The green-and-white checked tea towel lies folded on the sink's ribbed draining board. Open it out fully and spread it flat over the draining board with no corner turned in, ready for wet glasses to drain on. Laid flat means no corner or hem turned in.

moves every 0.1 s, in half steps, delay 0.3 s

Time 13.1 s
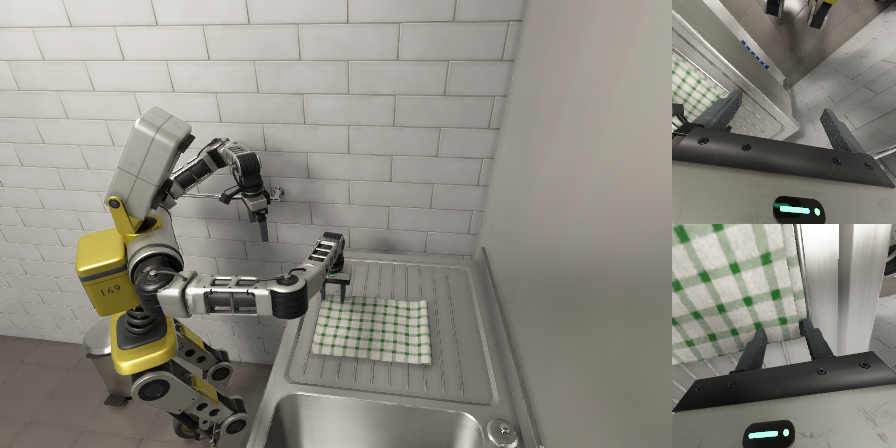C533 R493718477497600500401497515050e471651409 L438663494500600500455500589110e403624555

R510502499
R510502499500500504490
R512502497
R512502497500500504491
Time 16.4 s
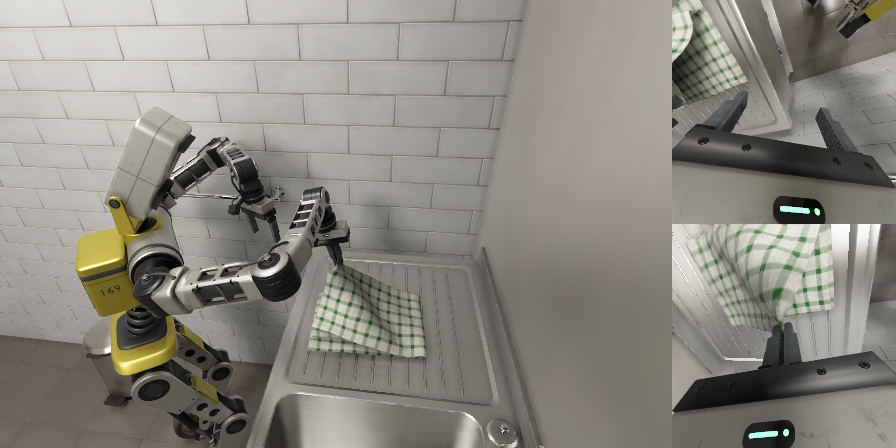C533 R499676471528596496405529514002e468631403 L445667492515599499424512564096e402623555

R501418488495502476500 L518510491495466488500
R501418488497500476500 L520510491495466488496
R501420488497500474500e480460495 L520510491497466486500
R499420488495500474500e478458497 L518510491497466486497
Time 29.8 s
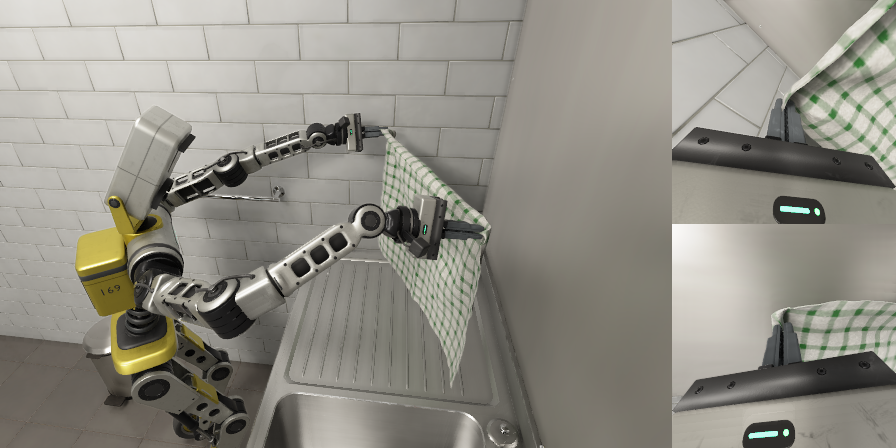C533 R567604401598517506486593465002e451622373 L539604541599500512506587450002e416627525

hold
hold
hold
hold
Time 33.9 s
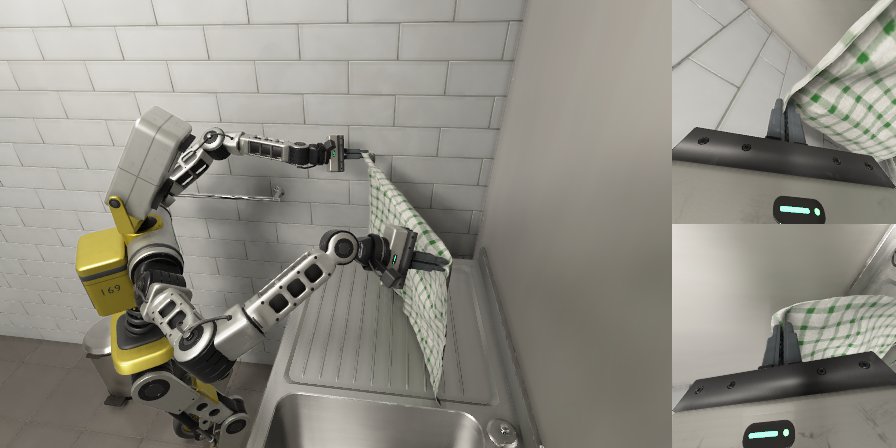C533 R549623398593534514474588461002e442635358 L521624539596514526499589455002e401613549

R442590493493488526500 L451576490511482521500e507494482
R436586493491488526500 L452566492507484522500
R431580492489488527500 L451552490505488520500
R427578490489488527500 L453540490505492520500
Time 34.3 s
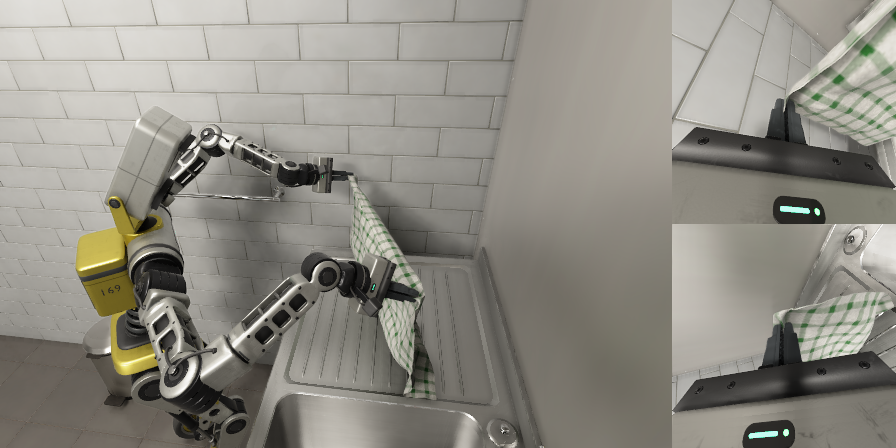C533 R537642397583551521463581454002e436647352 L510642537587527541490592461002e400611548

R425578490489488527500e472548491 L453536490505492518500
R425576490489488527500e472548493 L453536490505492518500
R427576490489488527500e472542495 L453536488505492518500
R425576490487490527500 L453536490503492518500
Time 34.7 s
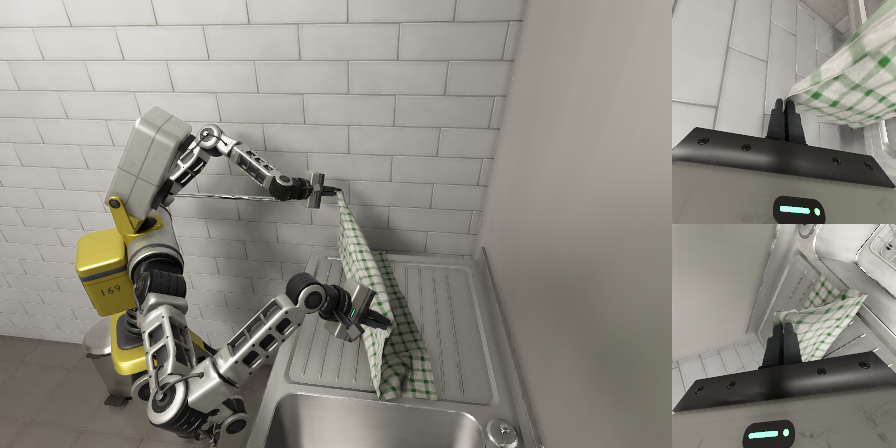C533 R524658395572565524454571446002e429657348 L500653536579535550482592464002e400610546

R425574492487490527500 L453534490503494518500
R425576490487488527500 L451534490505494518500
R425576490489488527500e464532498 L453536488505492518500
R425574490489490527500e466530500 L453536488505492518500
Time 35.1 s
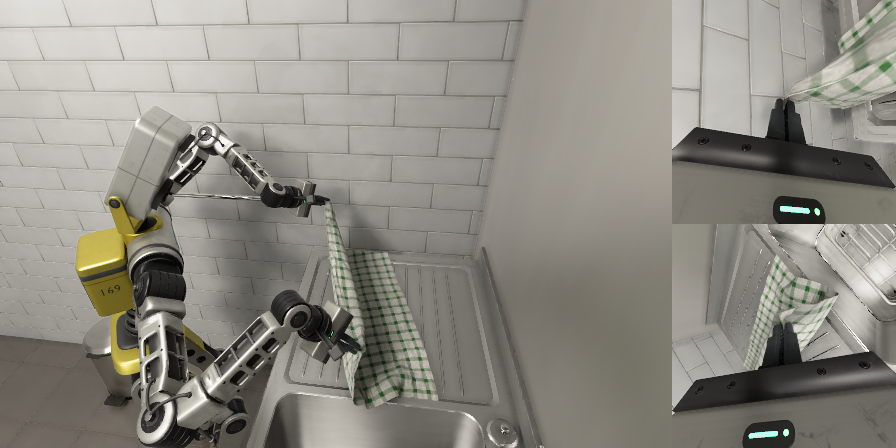C533 R506677393554581523446554436002e422667347 L489662533570544556470589466002e400608545

R423566490485490527500e468520498 L451536488505496518500
R419558488483488529500 L449534491503498518500
R415548486481488529500e469484490 L447532489503500520500e498494494
R413542488479488529500e469464486 L447532489505502520500e498492494
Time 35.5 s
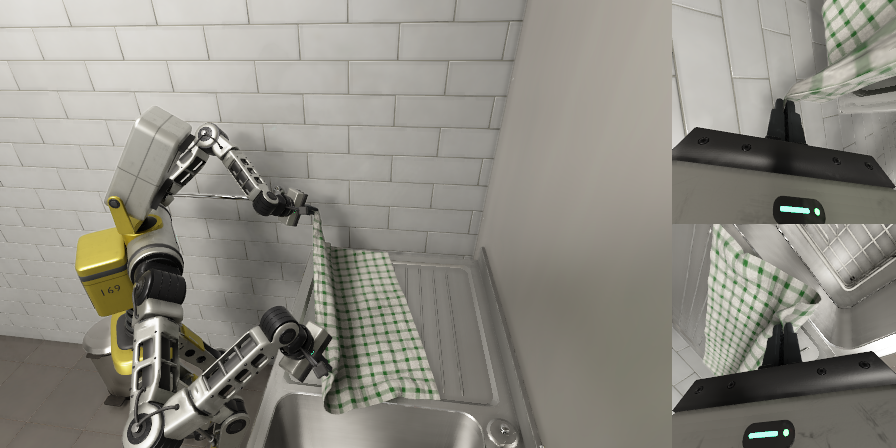C533 R489693390535592520443538427002e414673346 L478670531560551561461586467002e400608543

R411540489479488529500e475458487 L447534487505504520500
R415538488479490529500e477462487 L449534489505504520500
R431532490483492523500e484468491 L457526490503502516500
R452522492489494517500e492472494 L470518494503502512500
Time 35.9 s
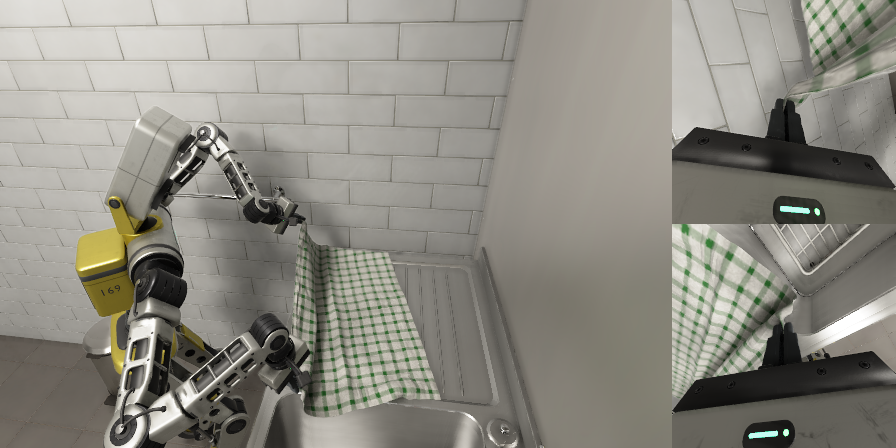C533 R471705388514599508444515418002e407671344 L467677528553557563449581470002e400607542

R476510497495496510500 L484510497
R492504500
hold
hold
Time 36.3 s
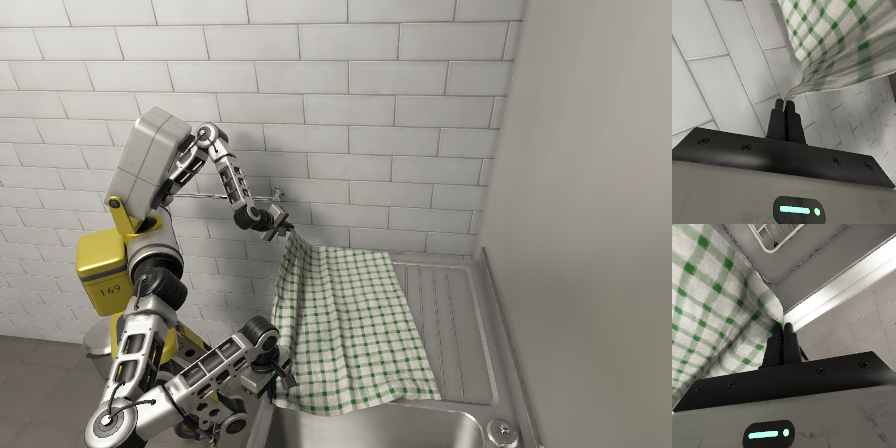C533 R457711386498600497448496415002e403664342 L458682527548561563440575473002e400607541

hold
hold
L500500500500500502500
hold
hold
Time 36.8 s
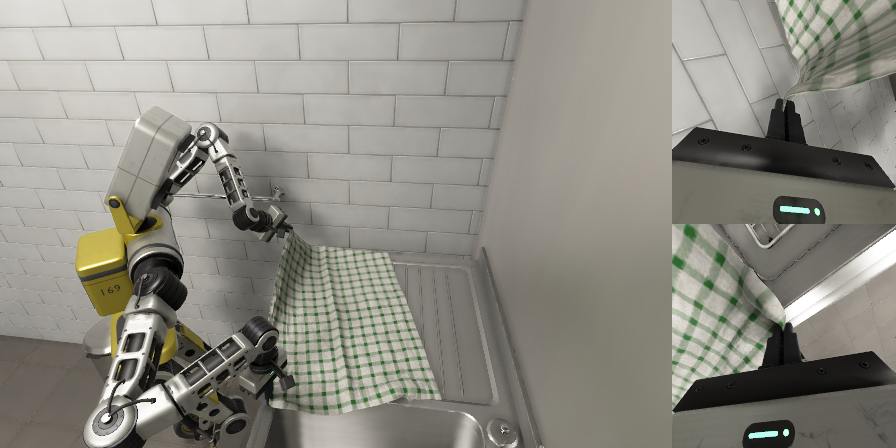C533 R455712386494600496449494414002e403663342 L457683526547561563438574474002e401607541

hold
R492500498
R482500497
R468500496e470496500
R462500496e462488498
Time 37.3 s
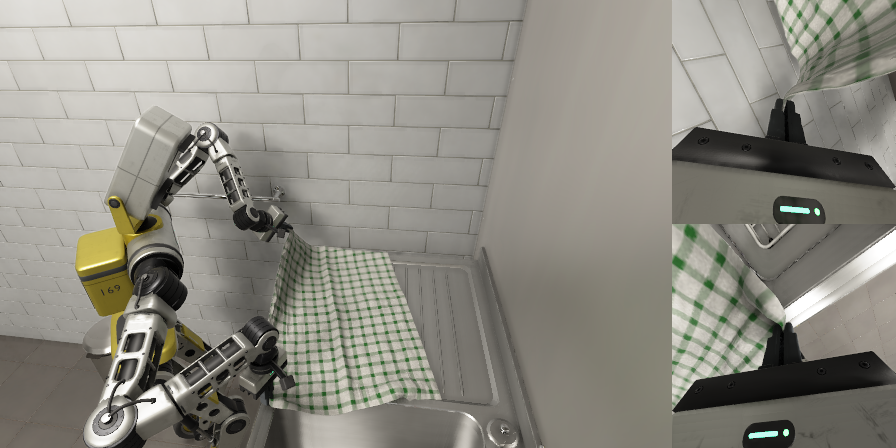C533 R455712386494600496449494414002e403663342 L457683526547562563438574474002e401607541

R466500498e464492498
R476500497e474494499
R488500499e488500501
hold
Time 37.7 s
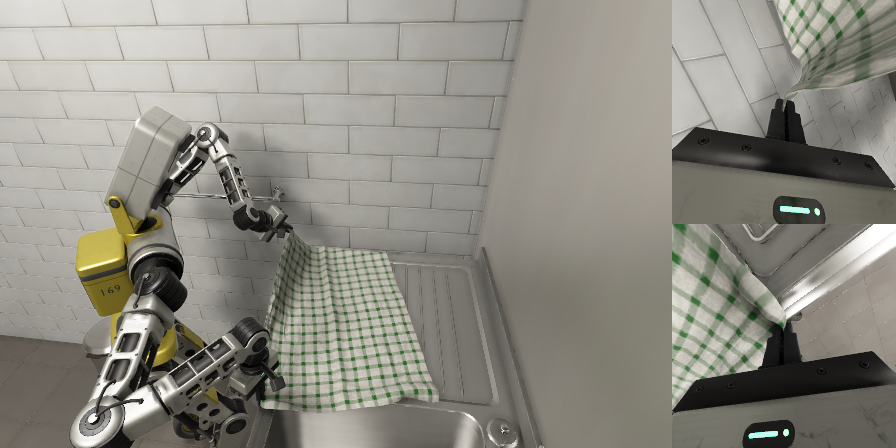C533 R450712385495600496449494414002e396662341 L457683526547562563438574474002e401607541

hold
hold
hold
hold
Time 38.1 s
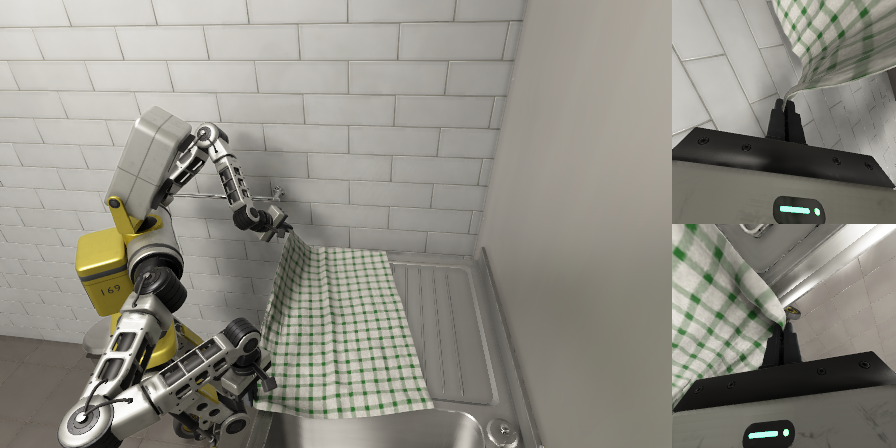C533 R446712385494600496449494414002e393662342 L457683526547562563438574474002e401607541

hold
hold
hold
R500502500500500500514
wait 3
R500494500498500500533
R500486498
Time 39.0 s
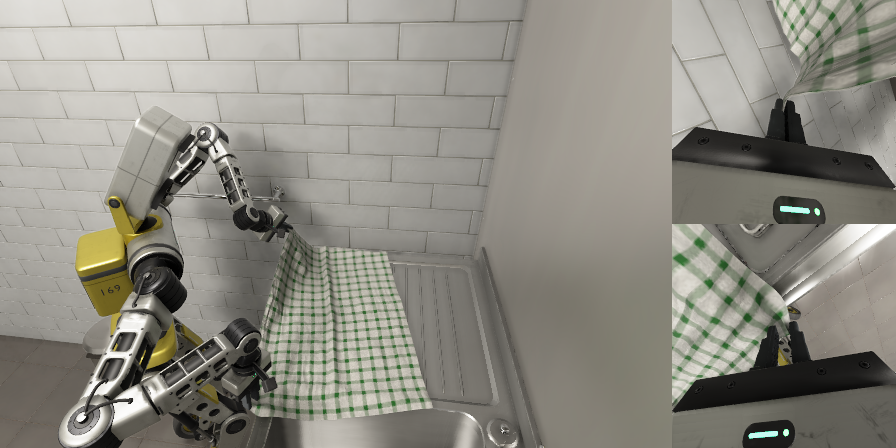C533 R446712385495600496449494414016e393662341 L457683526547562563438574474002e401607541

R500470500500500500533e504482498
R504446506502498498500e512468497
R515442521500494496504e532458494
R534466546499488490500e562460499
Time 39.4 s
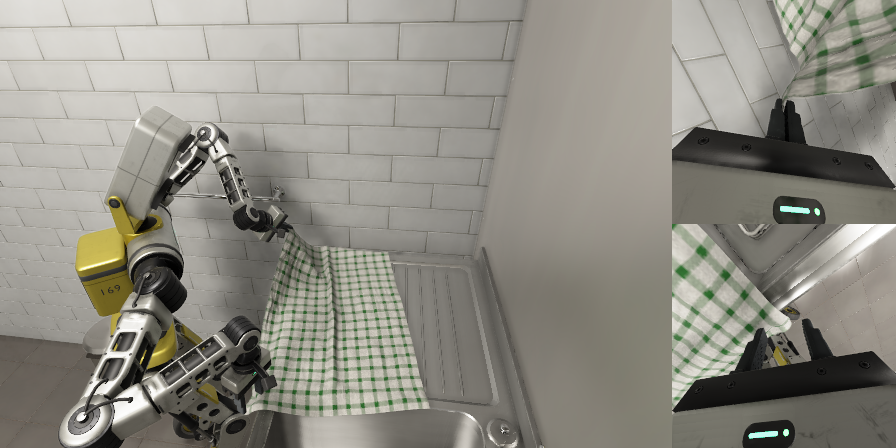C533 R446711385495600495449493414049e393662341 L457683526547562563438574474002e401607541

R552490567501482486503
R560502577501478482500
R564508581501478482503
R564510583501478482500 L500500500
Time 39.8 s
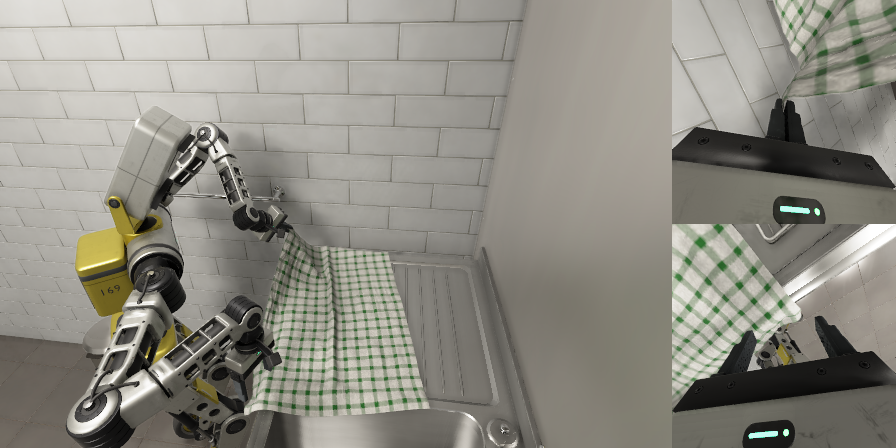C533 R451701392500600495455496411085e400654341 L457683526547561563438574474002e401607541

R564508583501478480500
R564508581501478480500
R564508581501478480505
R564510583501476480500
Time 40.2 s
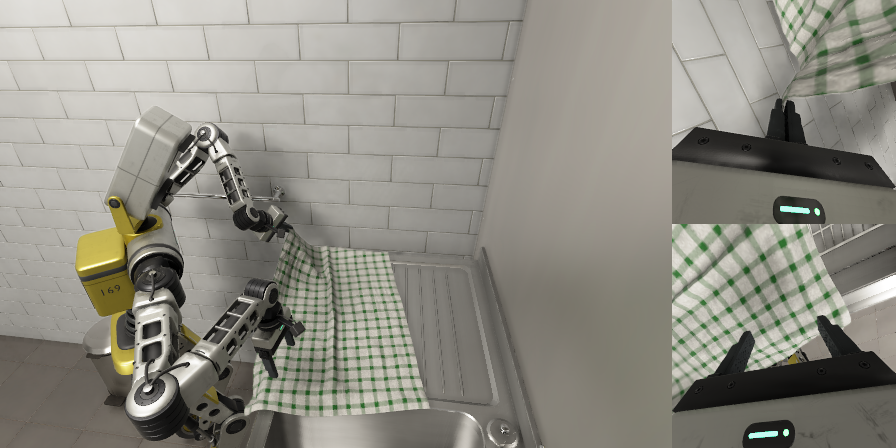C533 R465702409514599497470501405088e423651345 L457683526547562563438574474002e401607541

R564508583501476480503
R564508581503478480500e565498555
R564508581503478480500e559498557
R564508581501478480500e553500559
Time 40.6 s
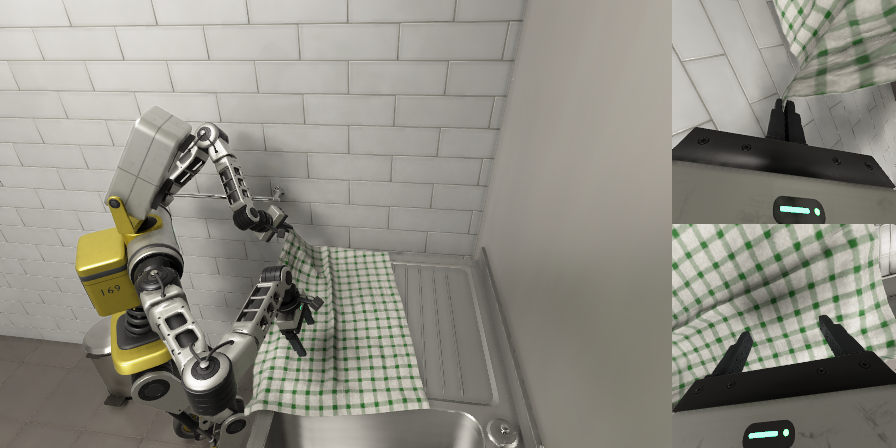C533 R479704427528596501488505401096e442651356 L457683526547562563438574474002e401607541

R566508581501478480505
R566508581501476480500
R564508579501476480503
R566508581501478480500
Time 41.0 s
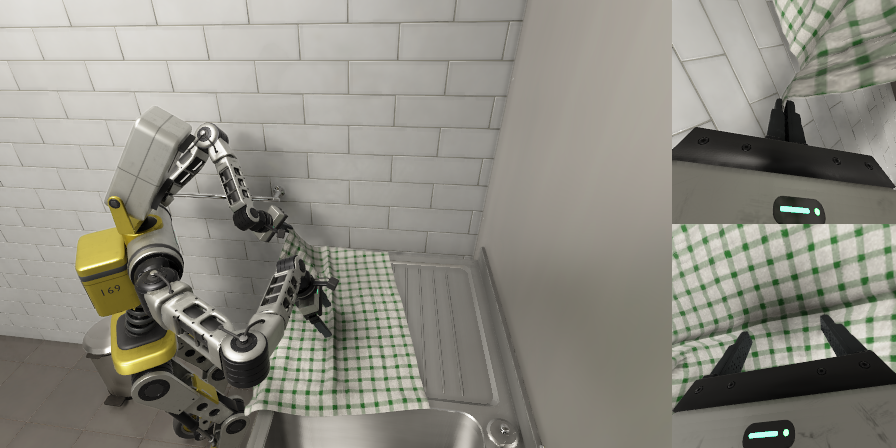C533 R492706446541591508505506400101e455651369 L457683526547562563438574474002e401607541

R566508581501478480503
R566508579501478480500
R564508577501478482500
R562510577501478482500
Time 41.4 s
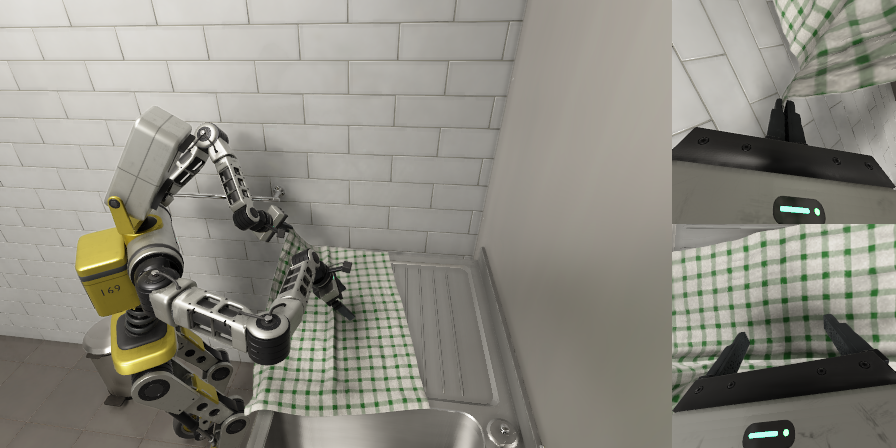C533 R505708461550585515521505402104e464653382 L457683526547561563438574474002e401607541

R555512565501482484500
R538518544499488488500
R523526527500494494500
R515528515
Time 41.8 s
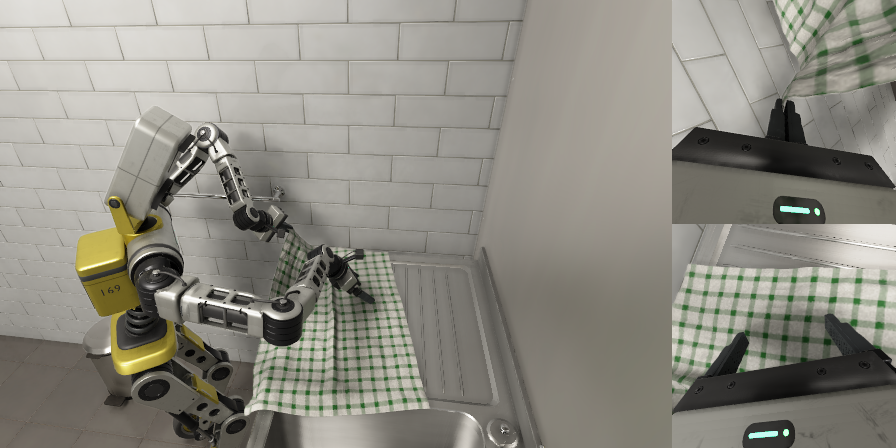C533 R520710481559577526539502408107e469656396 L457683526547562563438574474002e401607541

R511526509
R506522508
R504514504
R500506502
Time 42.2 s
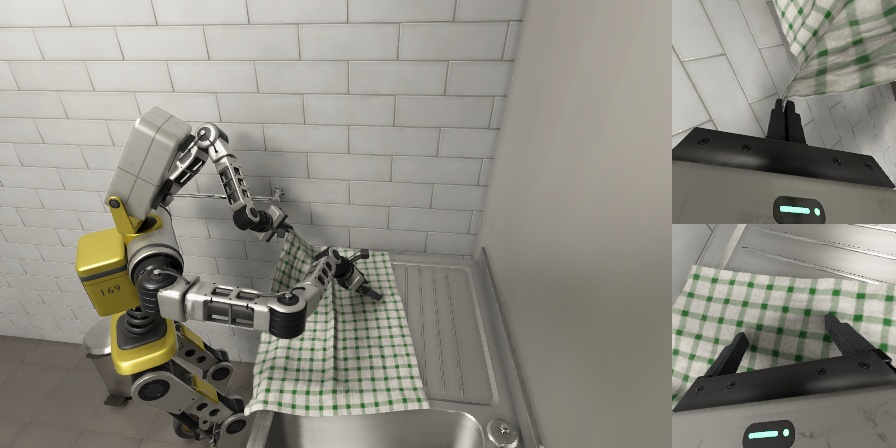C533 R524715487560575528542500409107e470659404 L457683526547562563438574474002e401607541

hold
hold
hold
R502506498 L504502502
R514506495500502500500 L512508505500502500500
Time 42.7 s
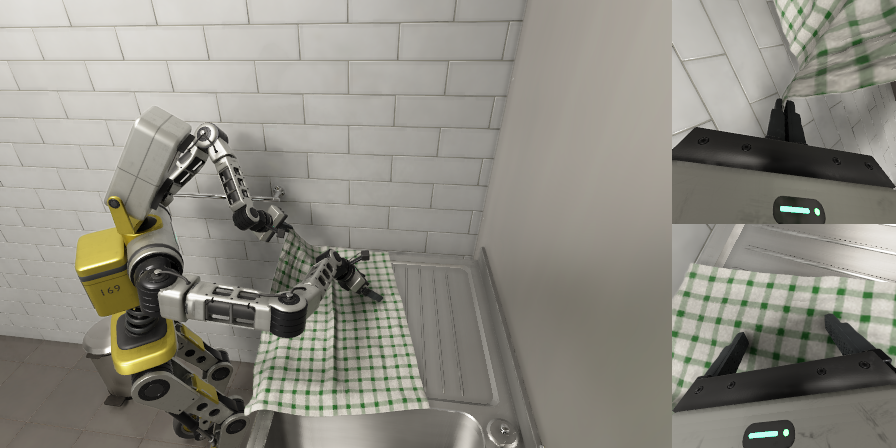C533 R525718488561574528542500409107e470661405 L457683526547561563438574474002e401607541

R530506492500504498500 L525516513502506502500
R550506489500508498500 L539524522502508504500
R563506485500510498500 L549530527502510504500
R569506482500510496500 L554534529504512504500
R569506482500512496500 L554536529504512506500
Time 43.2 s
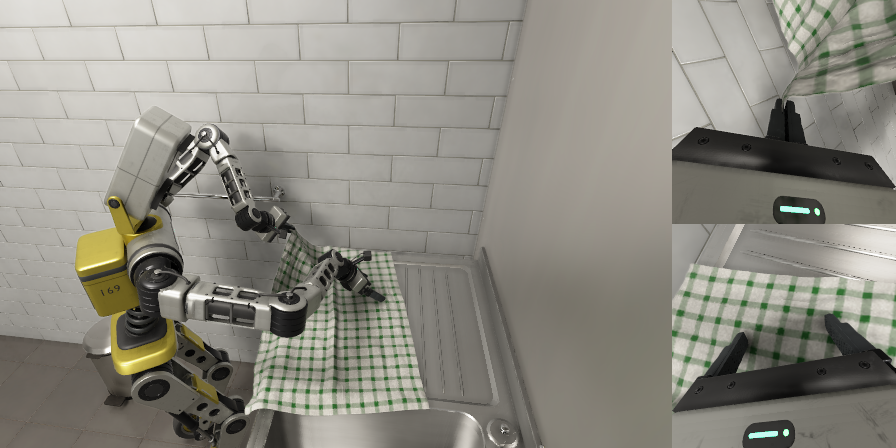C533 R528718488562573528541500409107e470661406 L460685528548561563437574476002e401608542

R569506482502512496500 L551538527502512504500
R569506484500510496500 L551542525502514502500e515550525
R569506482500510496500 L549546523502514502500e512568539
R569506482500512496500 L549550523500516500500e510566534
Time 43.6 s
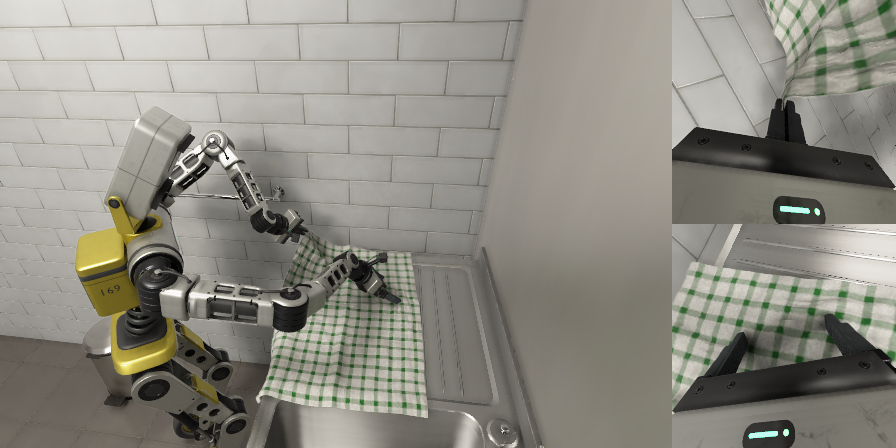C533 R540718485565572525535500406107e470662411 L469691533550561561434572482002e405615544

R569504482500512496500 L549550523500516500500e507556524
R567504485500510496500 L545548522500516500500e505556522
R557504487500508496500 L537540516500512500500e503544516
R540504490500508498500 L527528513500508500500e502530508
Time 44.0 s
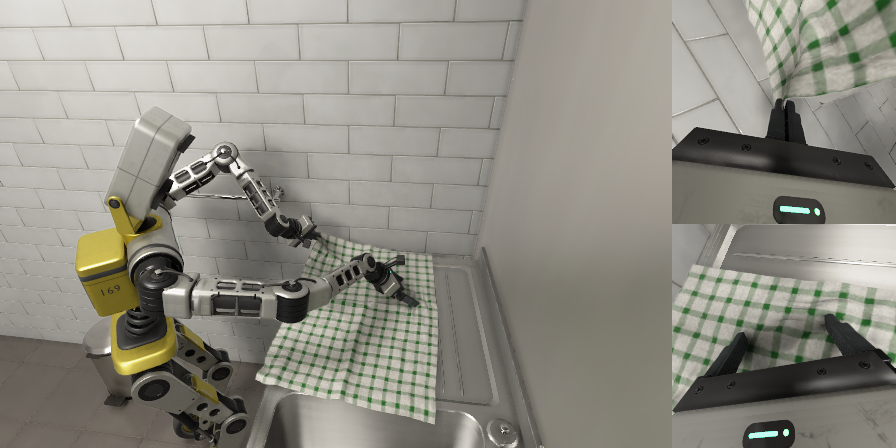C533 R556718482570569519527500404107e470663420 L481702539556562556431571490002e408628550

R520504491 L514514505500506500500e500512504
hold
hold
hold
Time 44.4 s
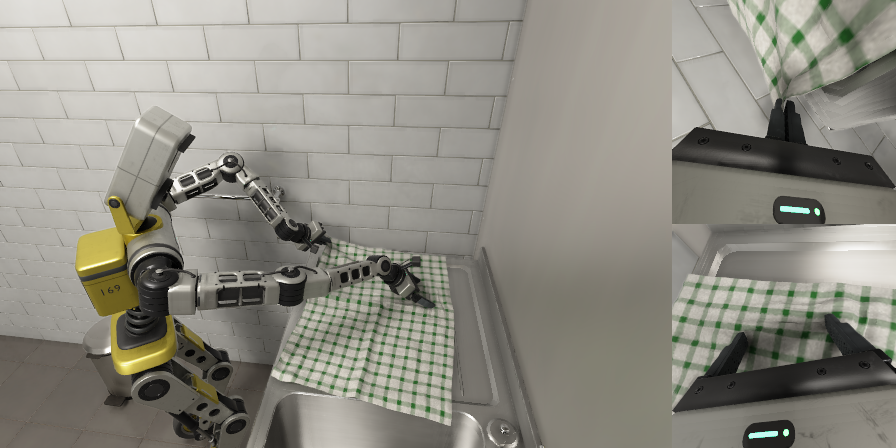C533 R567718480572567516521500402107e466666437 L489710543560562551430571496002e409637553

hold
R502504496500500500500
R502502496
R499490490
R497476480
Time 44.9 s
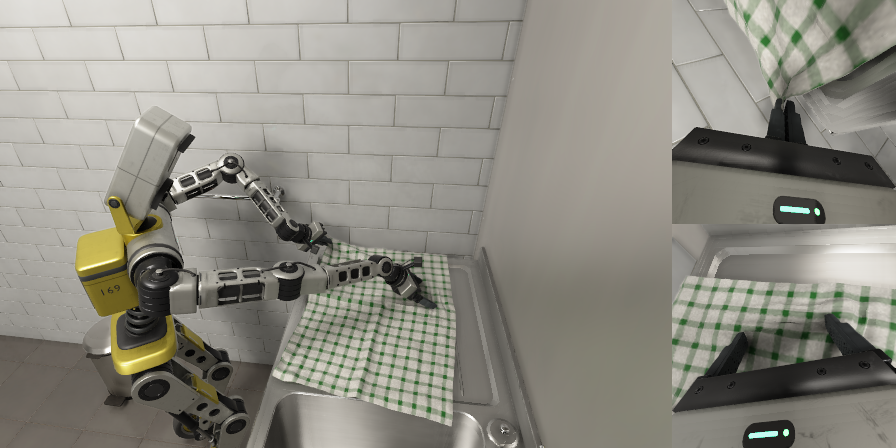C533 R569718480573567515520500402107e465666440 L490711543561562550430571498002e409638553

R492466458500502502500
R483466439498502504500
R474480417498502508500
R467494404499502512500
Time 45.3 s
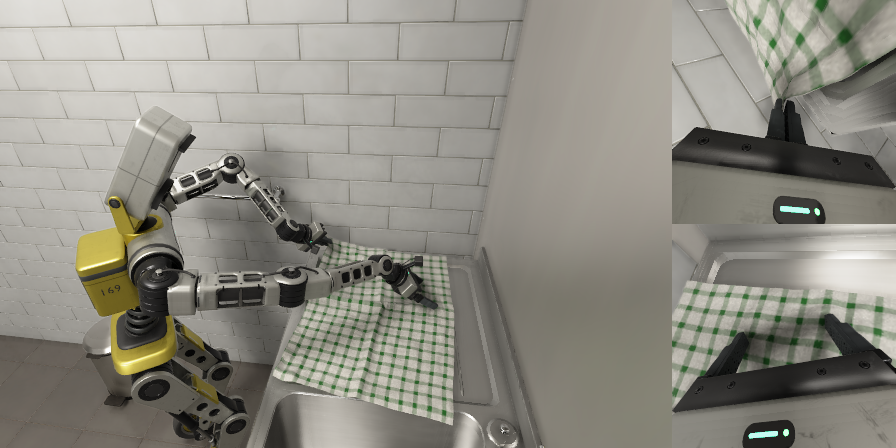C533 R568714477573567515520500402107e468664432 L490711543561562550430571498002e409638553

R465500400499502512500
R465502400499500512500
R467502400499502512500
R467500400499502512500
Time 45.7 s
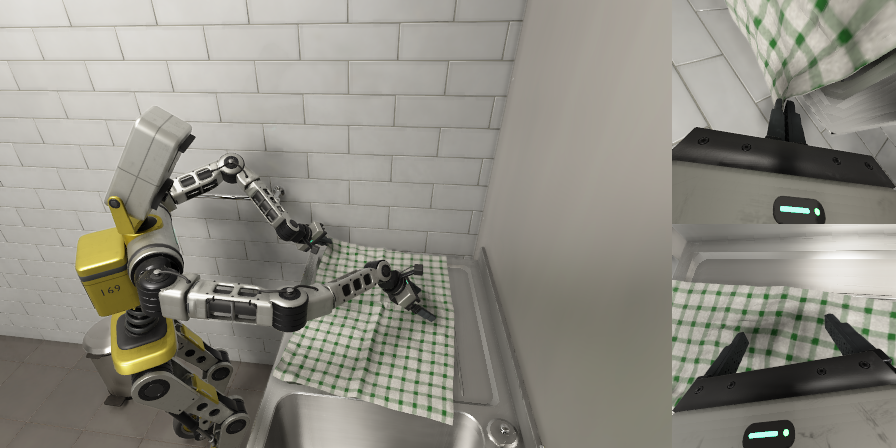C533 R562711458569572513518500402107e471659408 L490711543561562550430571498002e409637553

R467500400497502512500
R467500402497502512500
R469504411499502510500
R474510423498502508500
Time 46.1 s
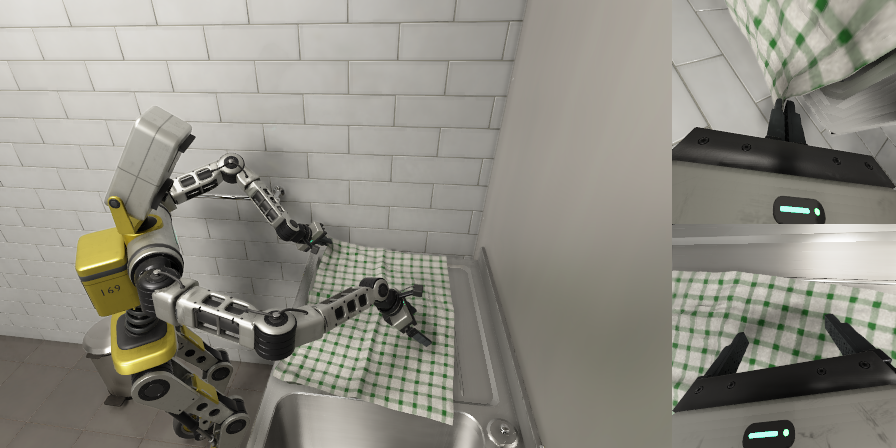C533 R555711437563577511517500401107e466657388 L490711543561562550430571498002e409637553

R483520451498500506500
R493528480
R502532494
R508528496500496500500
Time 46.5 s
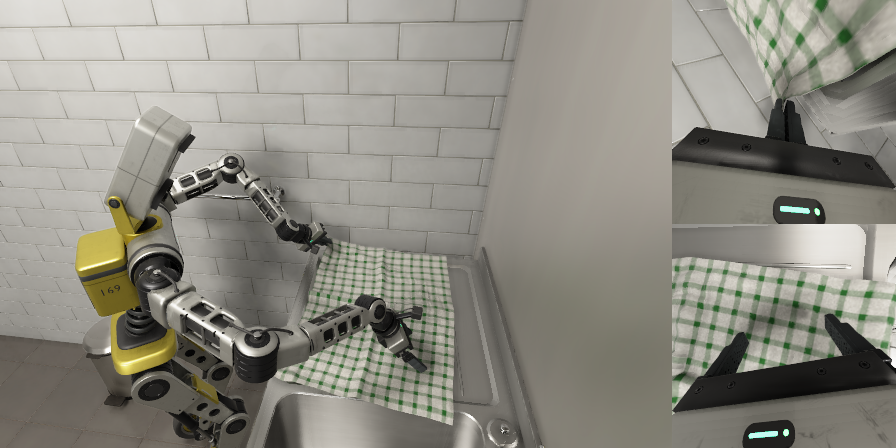C533 R549712418557581509516500401107e459655374 L490711543561562550430571498002e409638553

R519518487500488500500
R529510478500482500500
R531508474500482502500
R525508479498486502500
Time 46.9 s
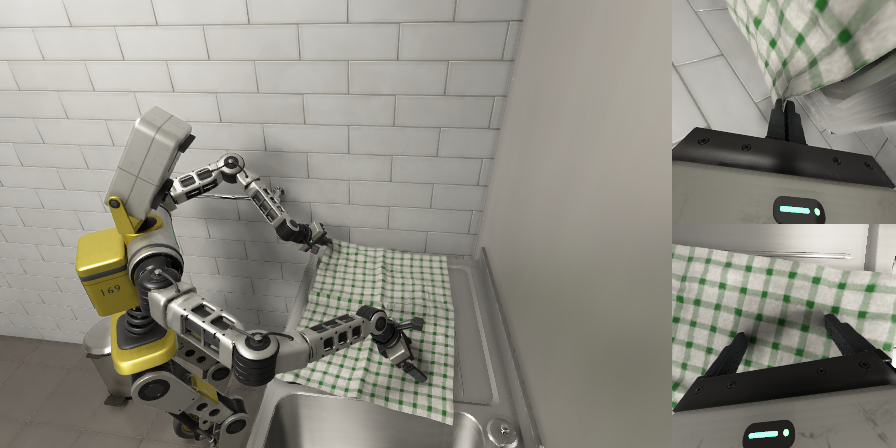C533 R550718417557582511519500402107e458657373 L490711543561562550430571498002e409637553

hold
R504508496500498500500
hold
L502500500
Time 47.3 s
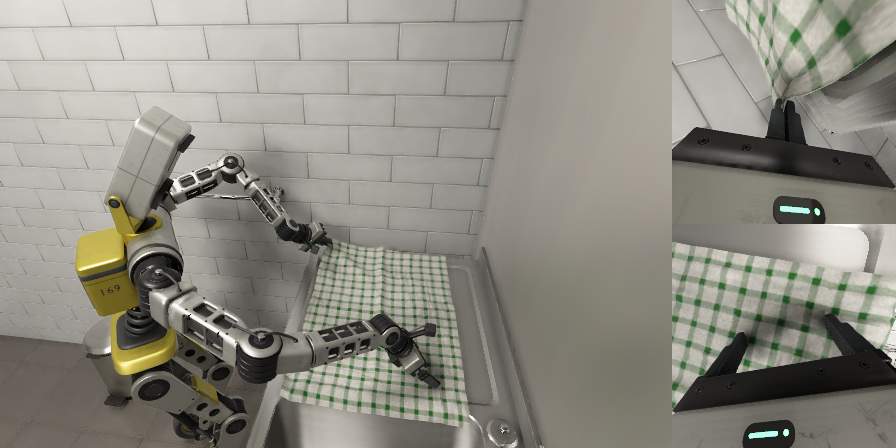C533 R555718413555582517530500405107e460658376 L490711543561562550430571498002e409637553

hold
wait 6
R498496496e500490498 L500504500500498500514
R494484496 L494506498500498500525
R478462491 L469498490500492500500
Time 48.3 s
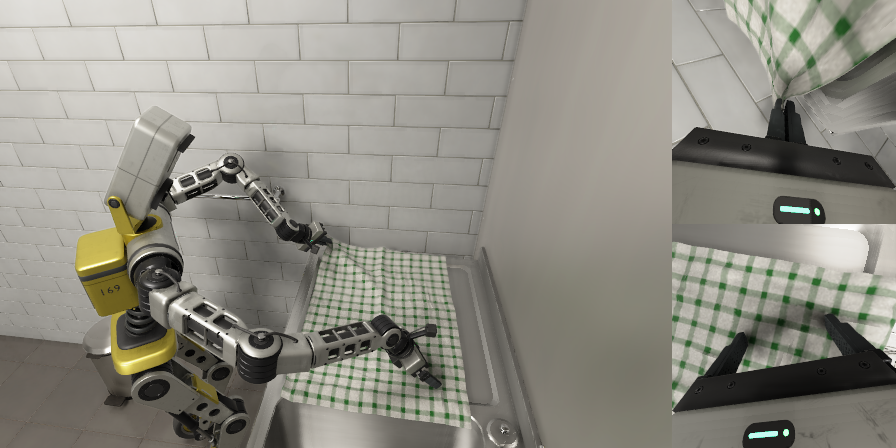C533 R555718412555581518530500405107e460658376 L490711543561562550430571498002e409638553

R455444488 L445488481500484500506
R440436495500500502500 L433476475500480500500
R434440509498500506500 L433470473498482502509
R434444531496500508500 L443464475494486504500
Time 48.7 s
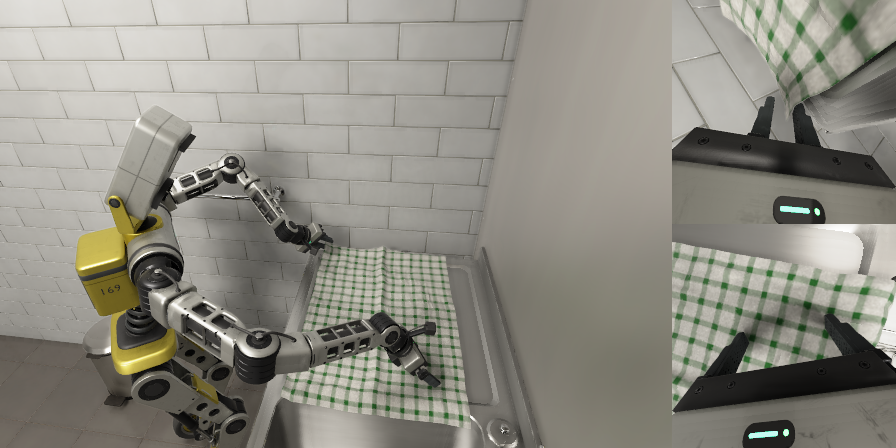C533 R553714411555582517530500405107e458656373 L487711542559562552430571496027e409637553

R432448548497500510500 L453462476492490506508
R433448558497500512500 L457460478492494506500
R433448560497502512500 L459460478494496506509
R433450560497502512500 L457460478494494506500
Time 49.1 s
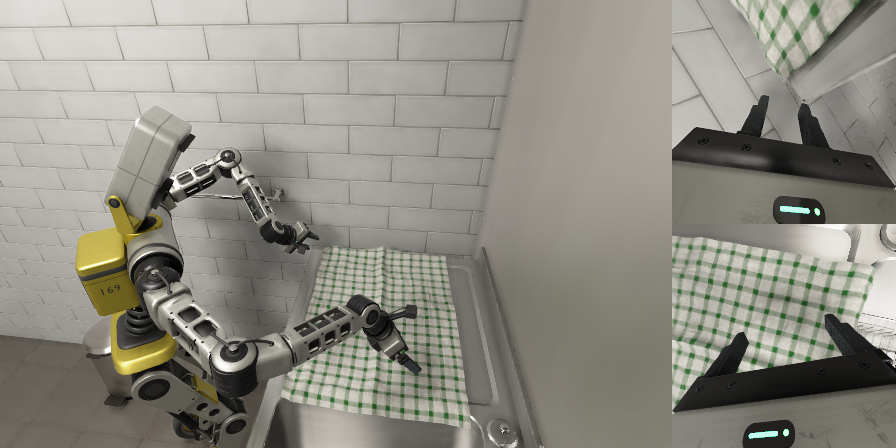C533 R539701413552584516530500405107e451651364 L473705537552564557430570485042e407632553

R433450558497500512500 L457460478492494506508
R433450560497500512500 L459458478492494506500
R433448560497500512500e519474525 L459460478492494506509e482468499
R435450557497500512500e522470531 L457460478492494506500
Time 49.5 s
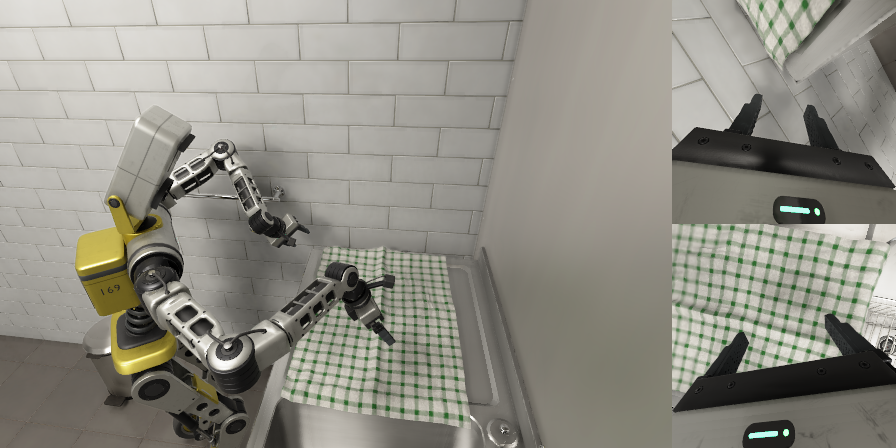C533 R527691424546588514529500404107e452648365 L465697532547568556428567480059e404625555

R437452555497502512500 L459460478494494506504
R446460547499500510500 L467468484494496504500
R464472532498500506500 L477478489496496504500
R481486517 L488490493
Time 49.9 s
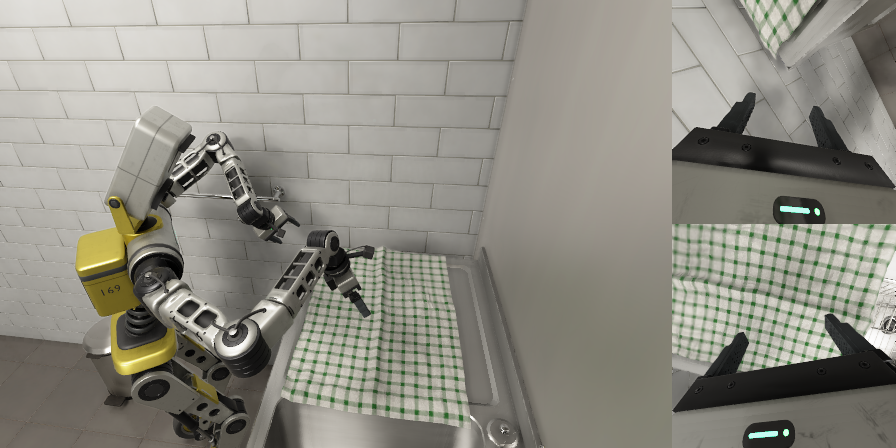C533 R510679438538592511529500404107e456643370 L455687527541574554426561472076e400618556

R494496506500500502500 L498498496
hold
hold
hold
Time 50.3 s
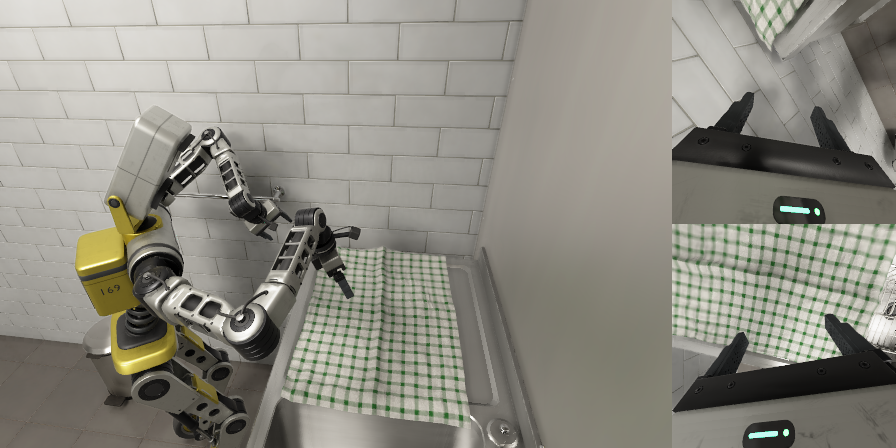C533 R502672445533594509528499404107e459640375 L449682524537577552425558468080e398615556

L500500500
hold
hold
hold
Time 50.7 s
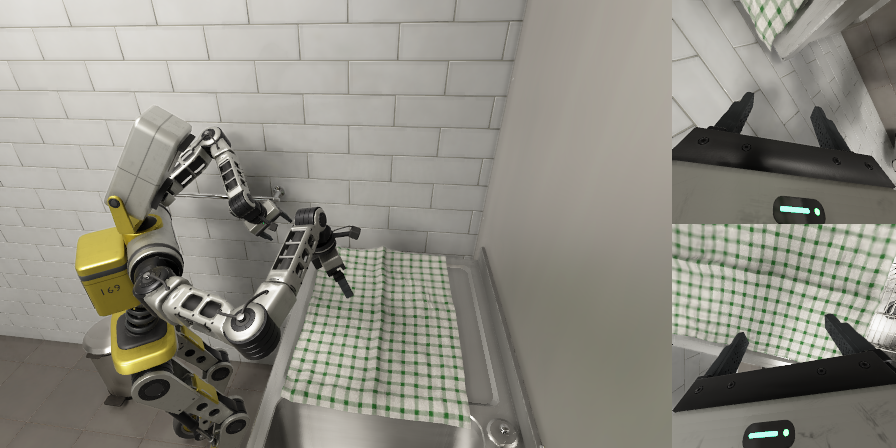C533 R502672445533594509528500404107e459640375 L449682524537576553425558468080e398615556

hold
hold
hold
hold
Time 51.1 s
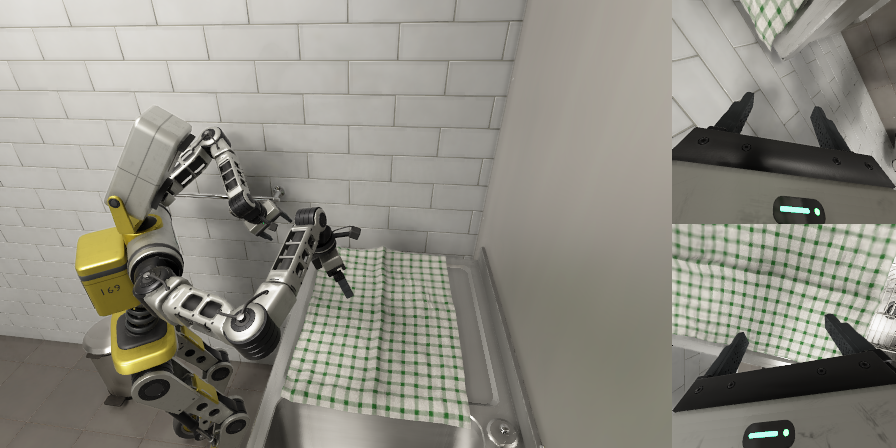C533 R502672445533594510528500404107e459640375 L449682524537576553425558468080e398615555

hold
hold
hold
hold
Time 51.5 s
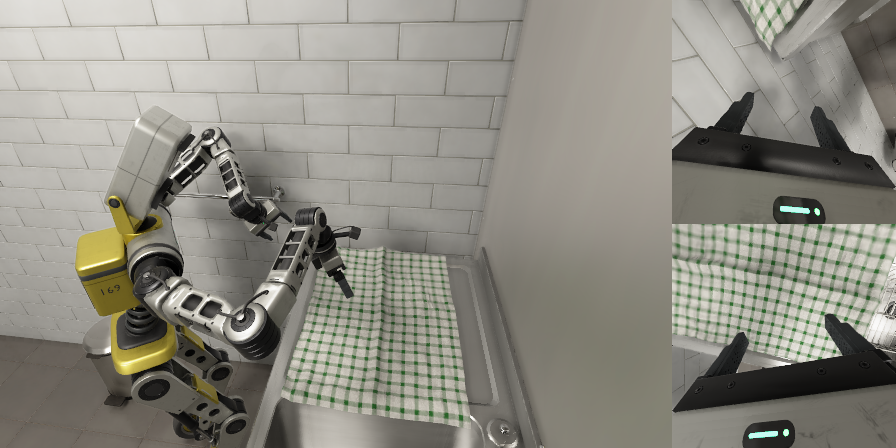C533 R502672445533594510528500404107e459640375 L449682524537576553425558468080e398615555

done
